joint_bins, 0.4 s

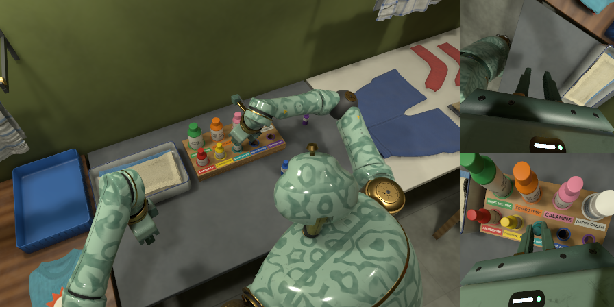R joints 126 36 -76 110 -140 116 25, 627 -126 96, 45 6 -89, 15 -99 2, 16. L joints 154 58 -88 110 -120 151 83, 480 285 191, 1 0 -100, 100 -6 1, 25. Torso joints 58. Base. Camera 63 326 967, 48 -36 -80, -64 -77 -4

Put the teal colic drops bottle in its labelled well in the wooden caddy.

124 129 127 130 126 125 130 28 128 128 128 128 128 128 128 59 128 128 128 128
